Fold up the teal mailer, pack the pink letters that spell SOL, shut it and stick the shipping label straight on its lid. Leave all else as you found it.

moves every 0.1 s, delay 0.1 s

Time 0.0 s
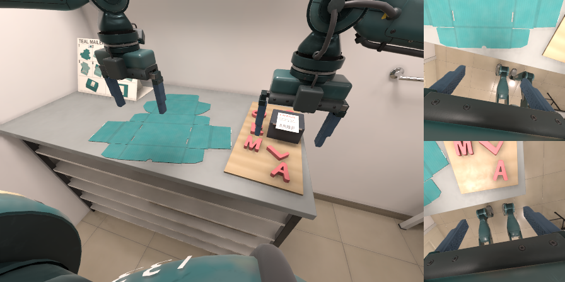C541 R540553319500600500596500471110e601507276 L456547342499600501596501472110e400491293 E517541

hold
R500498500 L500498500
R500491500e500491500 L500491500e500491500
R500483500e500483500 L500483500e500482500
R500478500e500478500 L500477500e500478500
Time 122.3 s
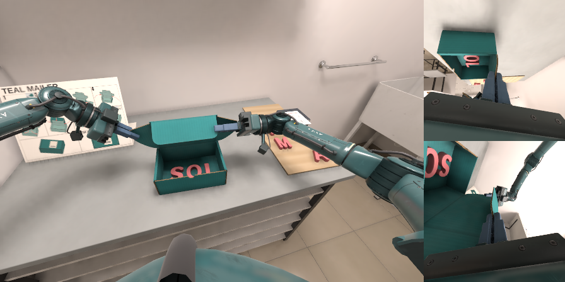C541 R502576356401501486507420441002e599567302 L439582358563572529485475596002e381537271 E491541

R501490492471497496523
R501494495481497497500
hold
hold
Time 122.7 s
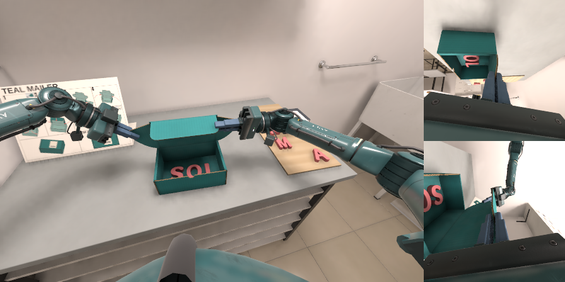C541 R503572353401500484504403476011e601563302 L439583359563572530484475595002e381537271 E491541

hold
hold
R502500500499500500500
R515499502496500499500
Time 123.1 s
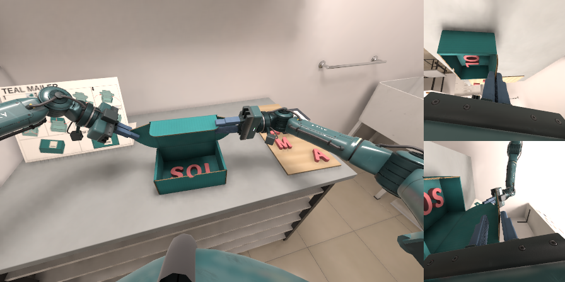C541 R503572353401500483504403478025e601563302 L439582359563572530484475595002e381537271 E491541

R528498505496500498510
R529499507507497496500
R524501508519493494500
R518501509527490492500
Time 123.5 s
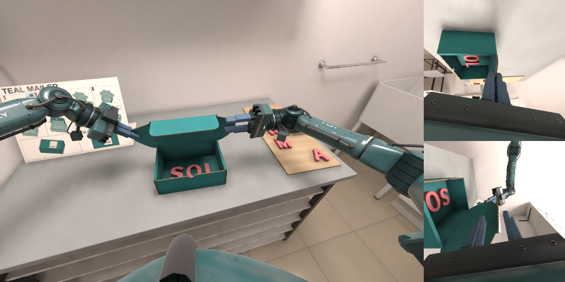C541 R512572355402504481501403476035e604561301 L438582359563572530484475595002e380537271 E491541

R516501509531489490500
R517502510532490490500e497481508
R517502510532490491500
R517502509532489491500
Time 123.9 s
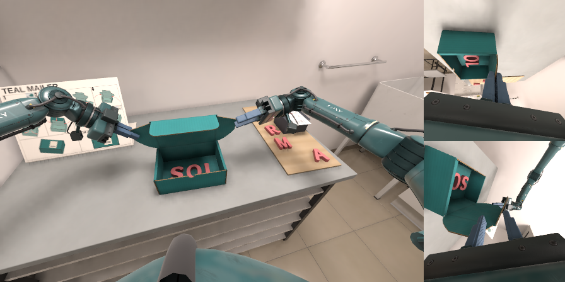C541 R521572359407527473496423436035e602554305 L439582358563572530484475595002e381537271 E491541

R516502509532489490500
R514503510532490490500
R511503510532490491500
R506504511532490491500
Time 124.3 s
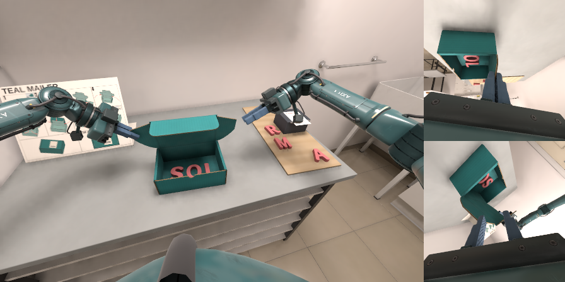C541 R528574364419555480503470405035e603548305 L439583359563572530484475595002e381537271 E491541

R501504512532490491500
R495505513531490491500
R491505513529490491500
R493504508518494494500
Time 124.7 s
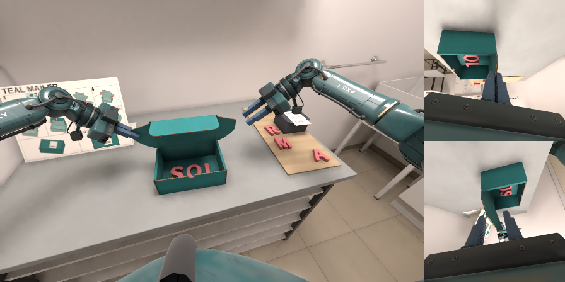C541 R528575369429571499518516403035e604546305 L439583359563572530484475595002e381537271 E491541

hold
hold
hold
hold
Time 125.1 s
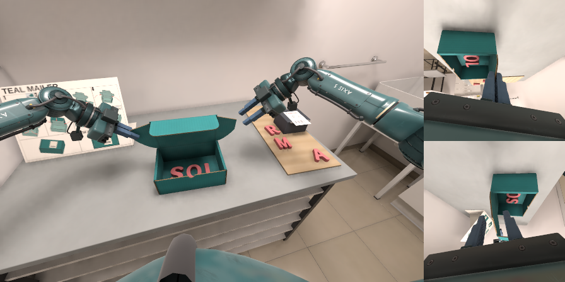C541 R527576370432573504522526406035e604546305 L439583359563572530484475595002e380537271 E491541

R491510504
R481519507498500500500
R478521505
R482518503500500500465
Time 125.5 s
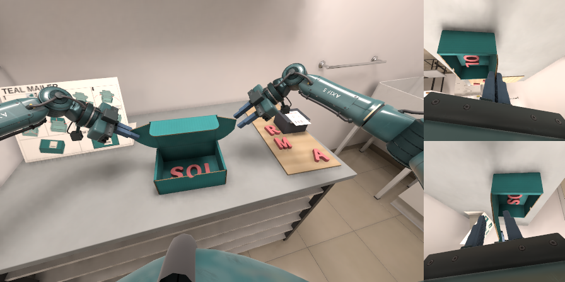C541 R521581372432573503522524405035e601548307 L439583358563572530484475595002e381537271 E491541

R490511501
hold
hold
hold
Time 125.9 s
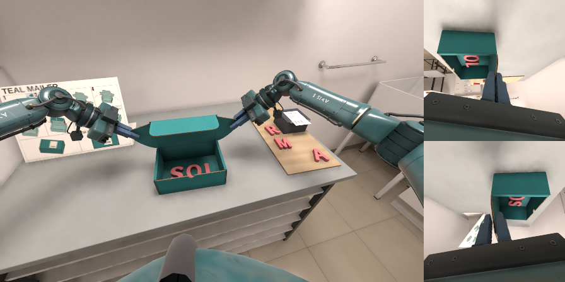C541 R518585372432573503522525406003e598550309 L439583359563572530484475595002e381537271 E491541

hold
R500500500500502501500 L500501500500498499500
R500503495500513503500e518498488 L502503496501487498500
R500505489500523505500 L503505492501476496500
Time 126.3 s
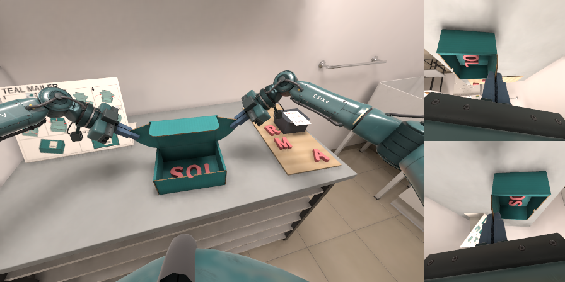C541 R518586371430571509513524404002e601550306 L439583358561571535475474593002e379537268 E491541

R499505485500527505500 L505505488501473495500
R498505487499526505500 L506505490500474495500e491484483
R497505489499522505500 L506505492500477496500e498479494
R497505491498519504500 L506504493499481497500e500488498
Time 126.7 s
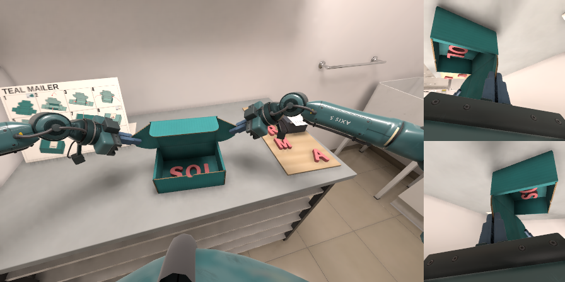C541 R518587367432565534476524406002e610549299 L441584354551564557443476578002e374534261 E491541

R497504492498517503500e504506494 L506504493499483497500e500504497
R496505492498518503500e502509496 L508505494499481497500e497519499
R494505491498521505500e498512498 L509505494499478496500e499527502
R493506491497524505500 L510504494500475495500
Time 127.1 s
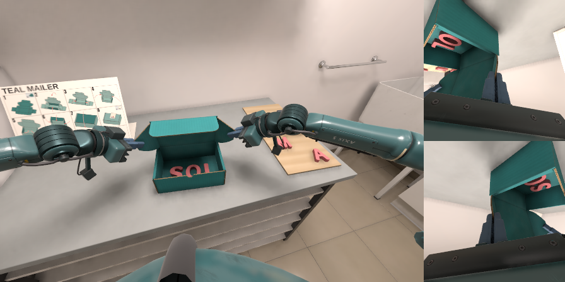C541 R516587363440561552449520417002e613550295 L444585351537560570421481559002e373535259 E491541

R491506491497526506500 L512504495500473494500
R490505492497527506500 L513503497500473494500
R489505493497528507500 L513503498500472494500
R489504494497526507500e468521517 L513502499501474494500e525512534
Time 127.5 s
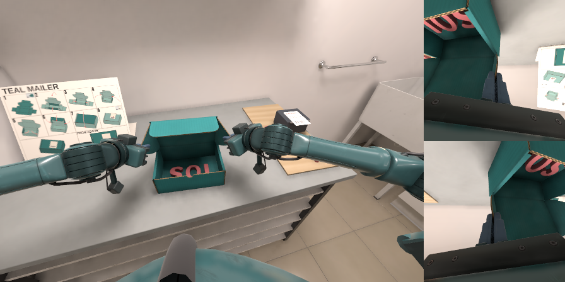C541 R512588359459556572418511444002e608560297 L449586348512557582403490522002e377546264 E491541

R490504496497522506500e473496524 L510502500501478495500e524506530
R492504497498517504500e478469529 L508502500500483497500
R495504498498515503500e478467526 L507502500500485497500
R494506497499513504500e477467522 L506504499501487498500e520505519
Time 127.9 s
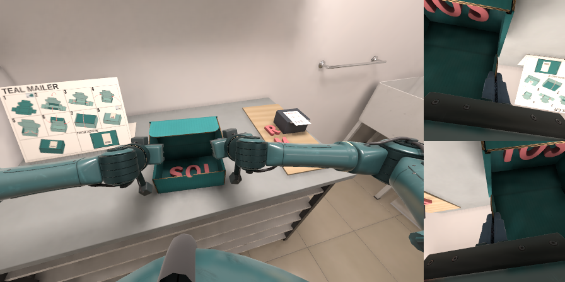C541 R508589356478554581404502472002e596559307 L453586348491555583400499491002e386550277 E491541

R496510494501510503500e476454522 L506508495503491499500e515494516
R498514492502506503500e472445520 L506512493504494500500e515475519
R500519490501504502500e464440516 L507516491503497500500e521456524
R501523489501501502500e449437512 L506520490502500500500e529446526
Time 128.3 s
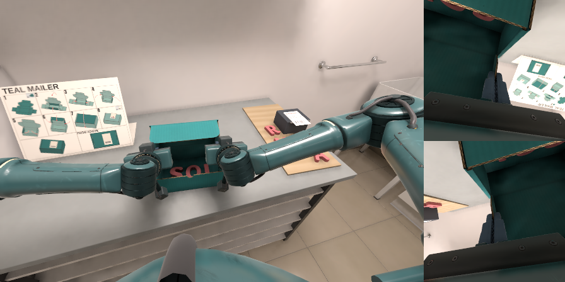C541 R506592353486546588401497486003e580534318 L456590346481547586403504477003e396542287 E491541

R504522492501500501500e445444505 L503519492502501501500e533449524
R505515497e467468500 L501512497e523469513
Re493489499 Le508488503
hold
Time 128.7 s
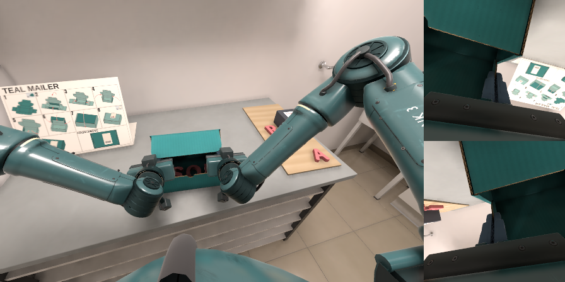C541 R507597351485543589401497485002e565519320 L456595343481543588403504477002e405529293 E491541

hold
R501502500498500500521e496495499
R501499497499499499500e493489498
R501491487496492494500e506480494
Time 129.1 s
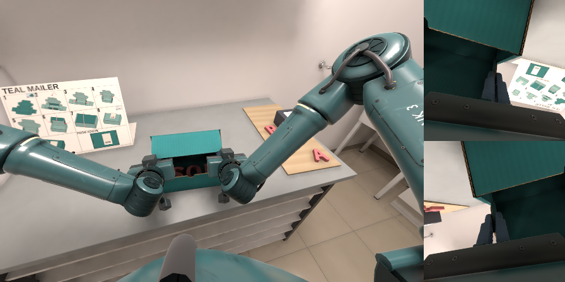C541 R507597350484544589401497484016e563517319 L456595343482544588403504478002e405528293 E491541

R506486478492485488500e530475489 L499502500
R516480480489480484500e554470478
R523476487487477482540e567467465
R523474495488478483540e561471460
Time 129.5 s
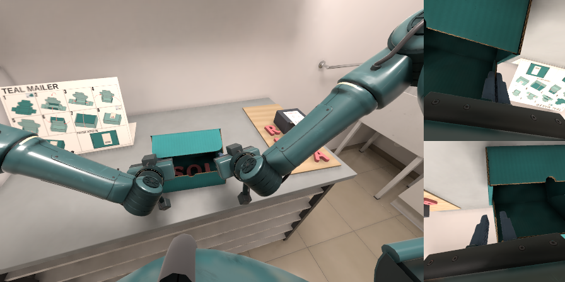C541 R512590342474559577409512460028e576508314 L456595343482544588403504478002e405528293 E491541

R519476500489480486540e540467460
R516477503490481487540e522466462
R509477507492483488538e508472472
R501477510492485489500e496477482
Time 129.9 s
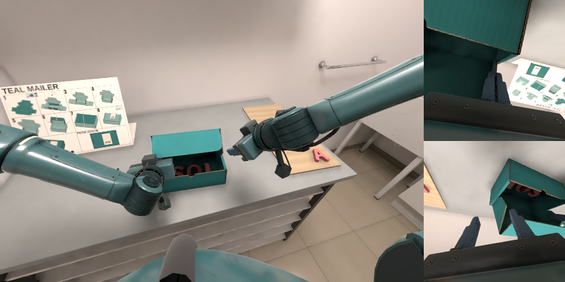C541 R520579342468575557430522432064e595494297 L456595343482545588403504478002e405528293 E491541

R497477512492486489500e492483490
R494477511493485488500e496497499
R490478510491482487500e500513513
R487479509489479486500e495520522
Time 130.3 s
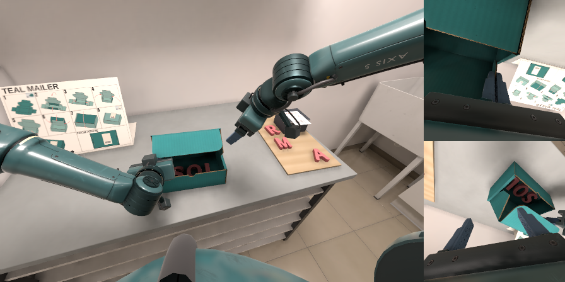C541 R517567348472588539455523414088e594489294 L456595343482545588403504478002e405528293 E491541

R478485504488476484500e474511526
R464493498487474480500
R456501494487473479500
R455506493486472481485
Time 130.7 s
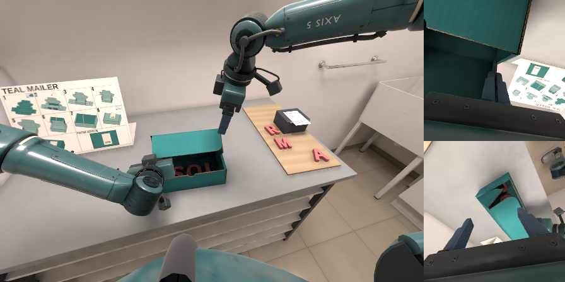C541 R506563348486598515491514401088e582492303 L456595343482545588403504478002e405528293 E491541

R463512494488479487500
R475519496494490495500
R485525498499497499500
R490527499
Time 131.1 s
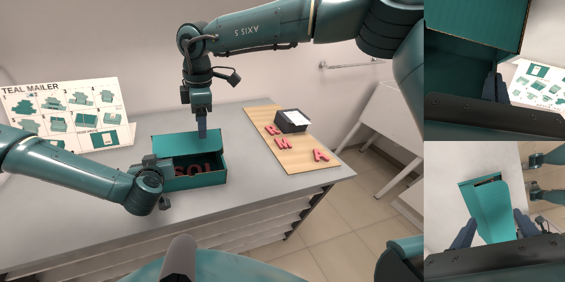C541 R491571345500600499518499402073e557499312 L456595343482545588403504478002e405528293 E491541

R491528500
R491529500e489510505 L500502500499500500521
R494521500 Le505495502
L500499500501499500500e509490504
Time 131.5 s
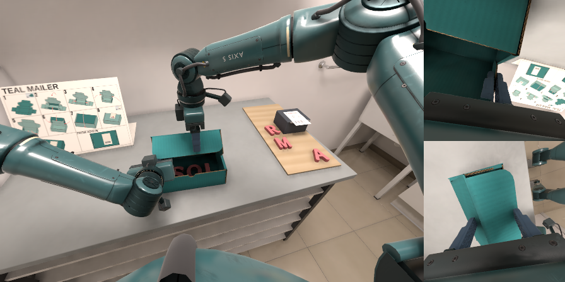C541 R487581345500600500517500402073e553503314 L456595343482545588402504478009e405529293 E491541

R500503499 L501493492498500500500e505485500
L503489480492501499500e495481494
L491487476486502498500e478475481
L472488480481502498500e458473464
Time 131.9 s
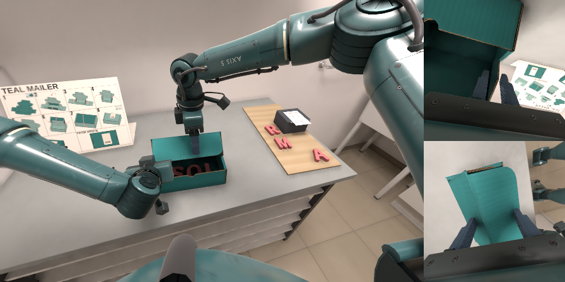C541 R487582345500600500518500402073e552504314 L457592337483551584402503479023e406522293 E491541

L457491485478502498500e443485448
R501502500500500499510 L448494489478502498500e439503438
R500508502498500499500 L461497493485502498500e459509453
R500518505496500499513 L483499497494501499500e483506479
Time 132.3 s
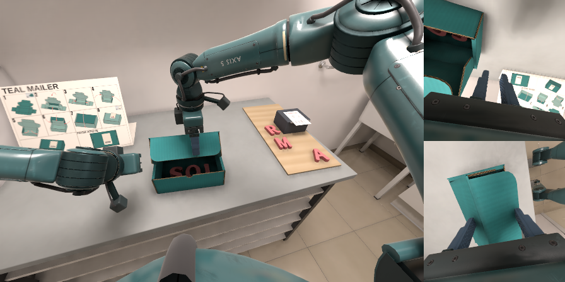C541 R487583345500600500517500402082e552504315 L438588331488575565402500482023e384517272 E491541

R501524506 Le497500496
R500526506499500500506 L500500501499500500500
R500527504504500500500 L500500501
R500528503511500501500
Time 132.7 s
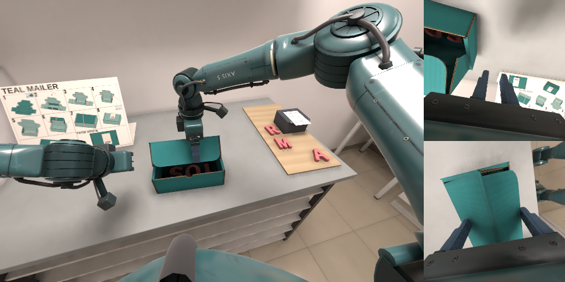C541 R487592347500600498517498402097e550510317 L436588331489577563402500483023e380517266 E491541

R501527500511500502500
R501522497507500501510
R502518495498500500500
R502515491487500498500
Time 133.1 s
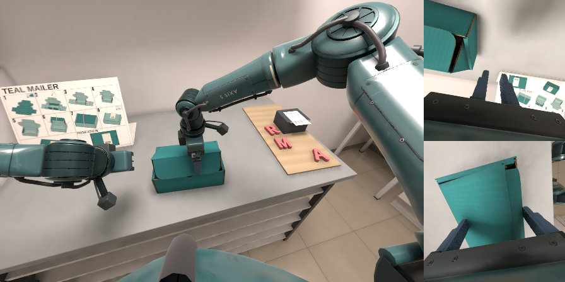C541 R487602346498600509517510402107e550511317 L436588331489577563402500483023e380517267 E491541

R502510492486500497500
R501505495492500499500
hold
hold
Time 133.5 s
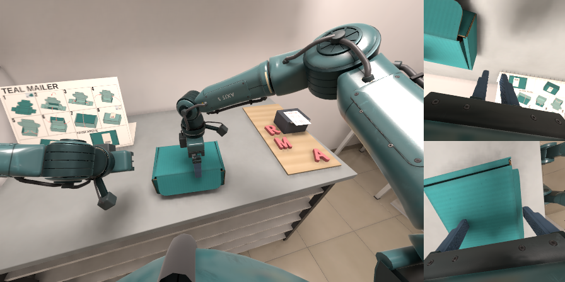C541 R487604344500600498517498402107e549515319 L436588331489577563402500483023e380517267 E491541

hold
R501502498499500499500
R500500496504500500500
R500497493509501501493
R500493494512501502500
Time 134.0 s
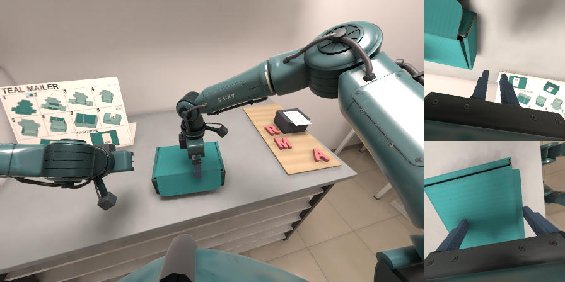C541 R487605343500600501518502402107e549514318 L436588331489577563402500483023e380517266 E491541

R499492494513501502500e504484495
R500493495513500502500e506490497
R500494496512500502500e506494498
R500496498507500501500
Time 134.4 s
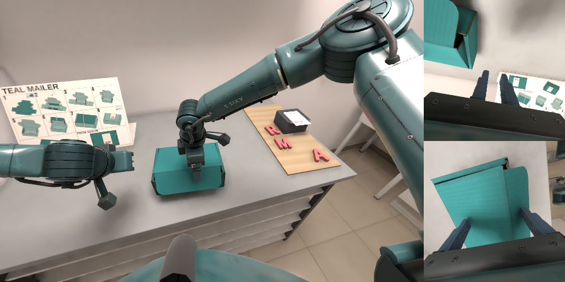C541 R487602341496598521516522404100e551507316 L436589331489577563402500483023e380517266 E491541

hold
hold
hold
hold
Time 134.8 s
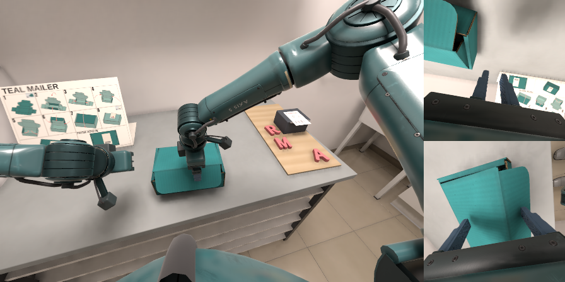C541 R487601340495596527516528405100e552506315 L436588331489577563402500483023e380517266 E491541

R501501497504500501472
R501502495508500501500e499498499
R501503494509500501500e499501500
R501501496507500501500e500501500
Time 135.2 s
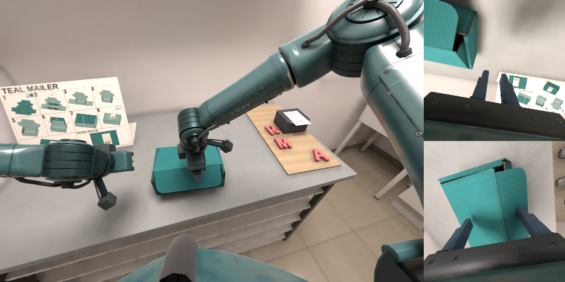C541 R487601339495594533516533407087e552505315 L436588331489577563402500483023e380517266 E491541

R500495501497500499500
R499488506487501498500
R498484509482500498500
R498484510481500498500
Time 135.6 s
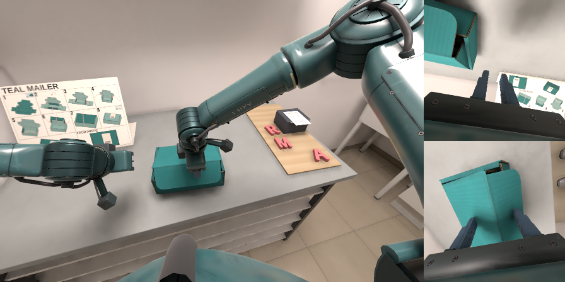C541 R487598339496596529515530406073e554506316 L436588331489577563402500483023e380517266 E491541

R498487509482500497500
R498490509482500497500
R497495509482500498500
R498498508483500498500
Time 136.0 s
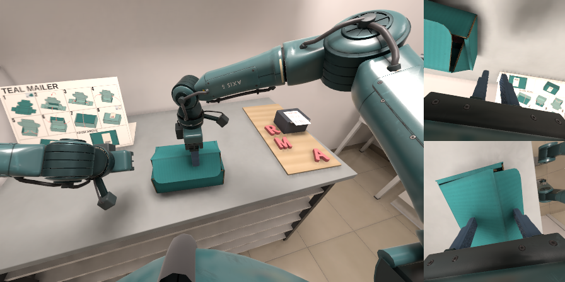C541 R487592344500600501516501401072e553513318 L436588331489577563402500483023e380517266 E491541

R499500504490499498500
hold
R500500500500500500500
hold
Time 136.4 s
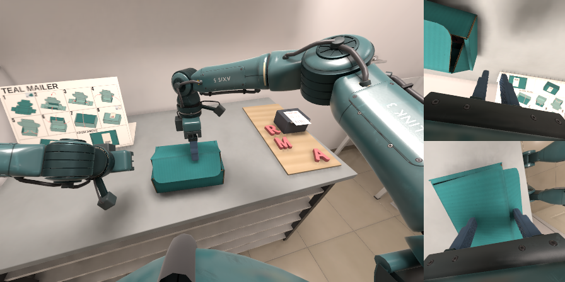C541 R486592346503599485516484403072e549518319 L436588331489577563402500483023e380517266 E491541

R500500501
R500500501500500500507 L500500500500499498527
R500500500 L502502503496491487500
R500501499 L505504507492483476500
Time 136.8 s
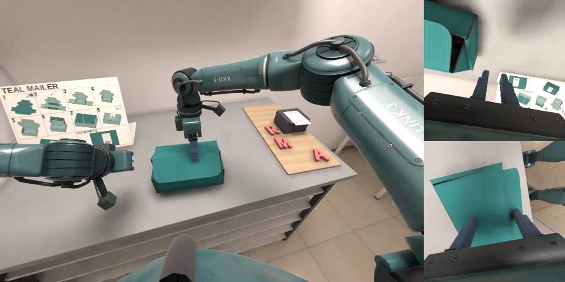C541 R486592346503599484516484403076e549519319 L436588331489577563402501482026e380518266 E491541

L506505508490480472500
R500501499 L505505508489479471500e495506494
L505504508488478472500e497506497
R500500499 L506504508486478474500
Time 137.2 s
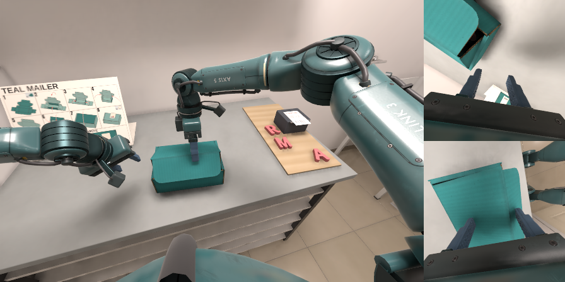C541 R486592345503599484516484403079e549519319 L439590334509587548423537449050e377522264 E491541

R500501499 L507505507484478475500
L507505507483478476500
R500501499 L506505507482478478500
R500501499501500500500 L506505507480478478500
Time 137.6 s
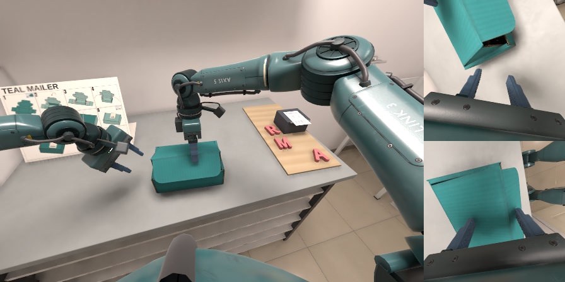C541 R486593345503599484516484403079e549519319 L441592338527590535457544421050e377525265 E491541

R500501498503500500500 L507505507478478479500
R500500497504500501500 L507505507477479481500
R500501496507500502500 L508505506478480483500
R501501495510500502500 L509507506480482486500
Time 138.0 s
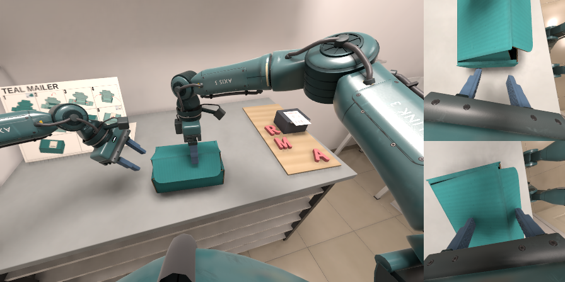C541 R486593344501599489516489402079e551516319 L444595341549586516503516401050e380532271 E491541

R501501495510500501500 L510511504487490492500
R501501495510500501500 L512514503
R501501495511500502500 L509514502
R501501495511500502500 L505512501
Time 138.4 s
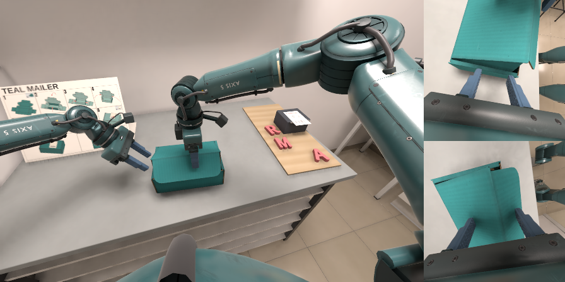C541 R486594342500600504517504401079e554512318 L449599343557582509516499401050e383535274 E491541

R501501495510500502500 L503510501
R501501495511500502500e499484494 L501509500
R501501495511501501500
R501501495510500501500 L499503499
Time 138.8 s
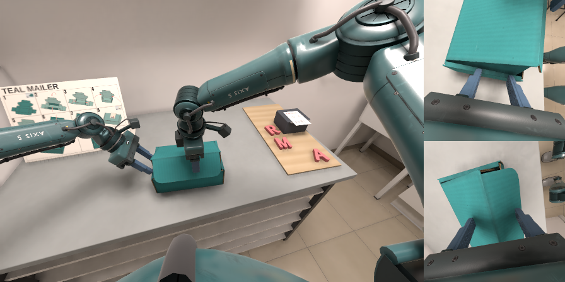C541 R487594340496598521516521404079e555506315 L450603344557582509516500401050e384538276 E491541

R500501498506500501500
hold
hold
R500500500
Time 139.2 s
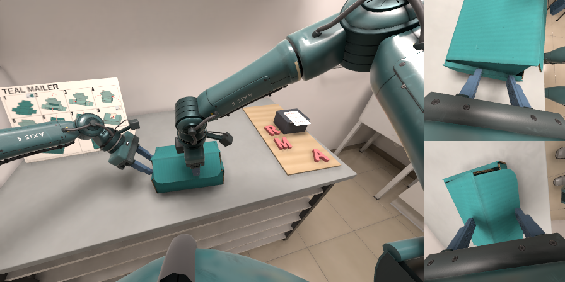C541 R487594338495595530515530406079e554503314 L450604344557582510516501401050e384538276 E491541

hold
R500501503501500500500 L500504500
R499502506502500500500 L500506500
R498503509
R498503512499500500500
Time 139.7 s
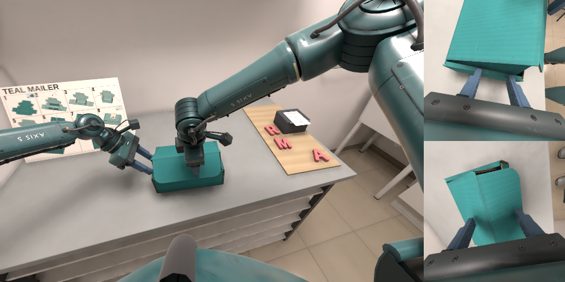C541 R486595341495595532516532407080e553504315 L450604344557582510516501401049e384538276 E491541

R498499513493500499500
R498494512487500498500
R498493510484500498500
R498495510483500498500
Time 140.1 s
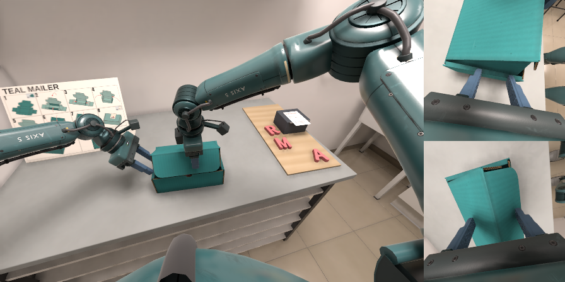C541 R486593345498599515516515402080e553509317 L450604344557582510516501401049e384538276 E491541

R498500510484500498500
R498504509486500498500
R498504506491500499500
R499502502
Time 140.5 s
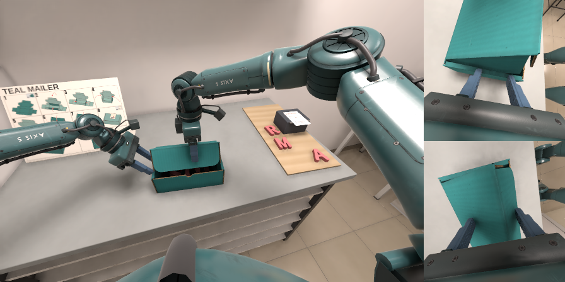C541 R485594348501600495516495401080e550516319 L450604344557582510516501401049e384538276 E491541

hold
hold
R500508500506500500500
R500515498511500501500
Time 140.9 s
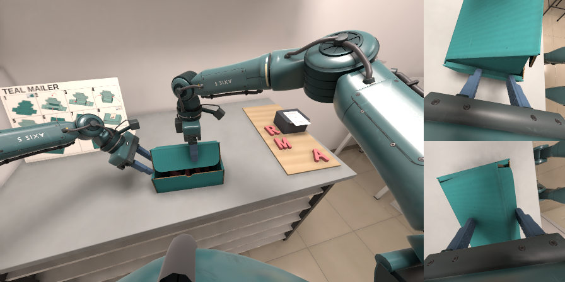C541 R485595348501600498516498401080e550517319 L450604344557582510516501401049e384538276 E491541

R501517496515500502500
R502517495515500503500e503484495
R502513491e501491497
R503510488499500499500
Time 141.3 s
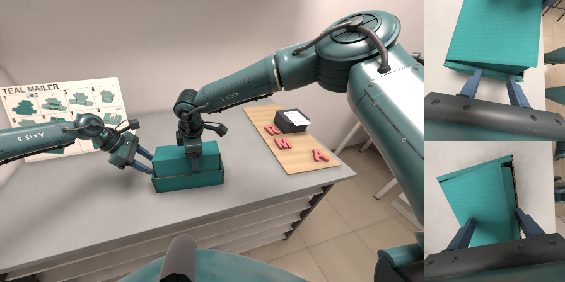C541 R485600346497599517516517403080e552512318 L450603344557581510516501401050e384538276 E491541

R502510487490500498500
R501509489485500498500
R500506493489500499500
R500503497495500499500
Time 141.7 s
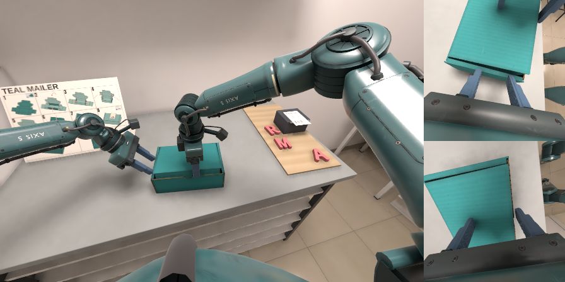C541 R486603341499600504516504401080e552515319 L450604344557581509516500401050e384538276 E491541

hold
hold
R501482499 L498498499
R505464500499500500480 L496490499e497491497
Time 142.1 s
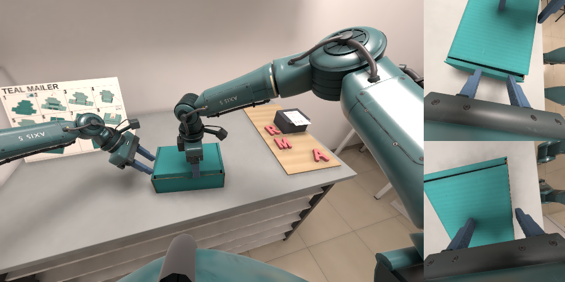C541 R487603341500600501516501401079e552516319 L450604344557582509516499401050e384538276 E491541

R521460503 L496483500
R539467504 L497483499
R548472505 L497483500
R549475506500501500472 L497484500502501501500
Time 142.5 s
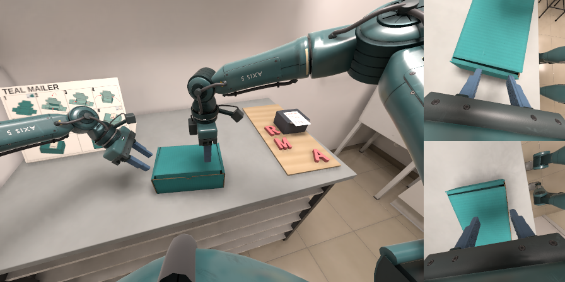C541 R499587342500600501516502401060e563508316 L448598343556582509516500401050e383535275 E491541

R541486509503511501500e536489486 L504489500509510507500
R533497513507522502500 L513494499517521513500
R529502515508526503500 L517496500520526516500
R528502515508527505500 L517497500519527517500
